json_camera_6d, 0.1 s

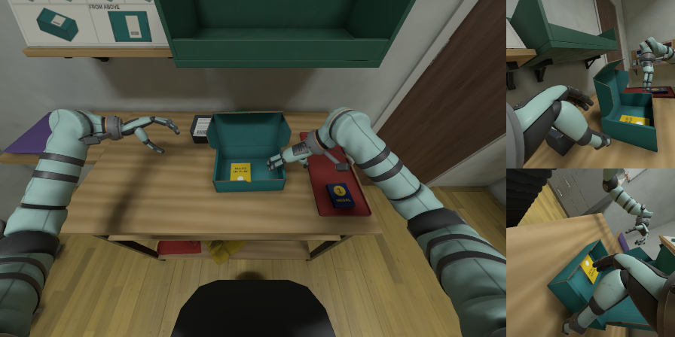R 108 -3 529, -2 42 91, -100 4 -4, 81, tips 13 -17 100, 17 95 101, 3 96 102. L -254 -83 507, 66 55 50, -57 81 -14, 59, tips 13 -4 105, 18 -75 105, 3 -75 105. Base. Head 0 43. Camera 1314, 0 -60 -80
{"right": {"position": [0.108, -0.003, 0.529], "rotation": [0.053, 0.907, -0.418, -0.998, 0.041, -0.037], "gripper": 0.081, "thumb": [0.013, -0.017, 0.100], "index": [0.017, 0.095, 0.101], "middle": [0.003, 0.096, 0.102]}, "left": {"position": [-0.254, -0.083, 0.507], "rotation": [0.487, 0.190, -0.852, -0.566, 0.812, -0.143], "gripper": 0.059, "thumb": [0.013, -0.004, 0.105], "index": [0.018, -0.075, 0.105], "middle": [0.003, -0.075, 0.105]}, "base": [0.000, 0.000, 0.000], "head": [0.001, 0.747]}

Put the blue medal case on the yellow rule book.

{"right": {"position": [0.162, 0.008, 0.523], "rotation": [0.063, 0.883, -0.465, -0.998, 0.052, -0.038], "gripper": 0.081, "thumb": [0.013, -0.017, 0.100], "index": [0.017, 0.095, 0.101], "middle": [0.003, 0.096, 0.102]}, "left": {"position": [-0.254, -0.083, 0.507], "rotation": [0.487, 0.189, -0.853, -0.566, 0.811, -0.144], "gripper": 0.059, "thumb": [0.013, -0.004, 0.105], "index": [0.017, -0.076, 0.105], "middle": [0.003, -0.076, 0.105]}, "base": [0.000, 0.000, 0.000], "head": [0.000, 0.746]}
